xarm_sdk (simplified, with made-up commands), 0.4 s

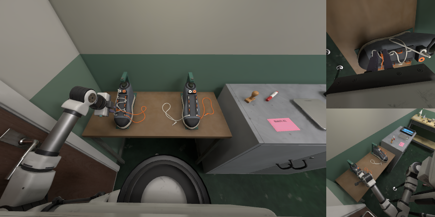R 635 297 116, 44 -2 -90, 90 1 44, 15. Base. Camera 246 1 602, 63 1 -77, 1 -100 0
arm.set_servo_cartesian([634.9, 297.1, 116.2, 154.1, 1.5, 89.8])
arm.set_gripper_position(114)
base.move(0.0, 0.0, 0.0)

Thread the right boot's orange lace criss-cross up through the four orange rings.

arm.set_servo_cartesian([642.6, 295.0, 100.3, 154.1, 1.1, 90.3])
arm.set_gripper_position(0)
